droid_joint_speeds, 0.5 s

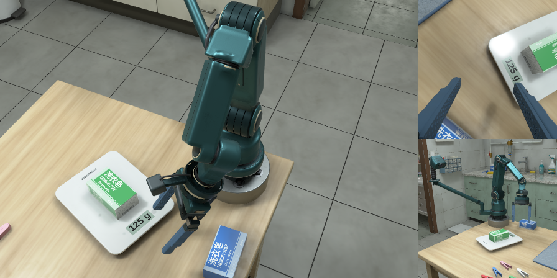R joints -46 1 133 140 -39 80, 197 113 870, 44 -12 -89, -10 -99 8, 80. Camera 259 519 1607, -22 -60 -77, -94 35 0

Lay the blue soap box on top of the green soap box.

[-0.33, -0.15, 0.19, 0.28, 0.27, -0.88, 0.00]
